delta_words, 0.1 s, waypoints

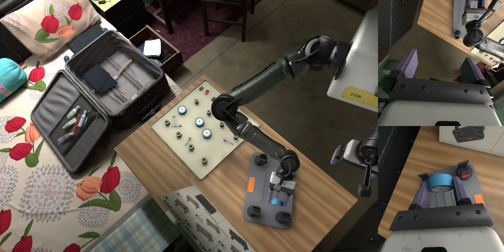R 187 1164 203, -27 63 -73, -94 0 35, 49. L 364 833 238, 0 100 0, -88 0 48, 94. Base. Camera 1299, -14 89 43, 99 15 0

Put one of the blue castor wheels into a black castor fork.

R right 28 down 5 near 36 tipnear 7 ccw 5 tipleft 2 close 10 L right 0 tipaway 0 B500500500
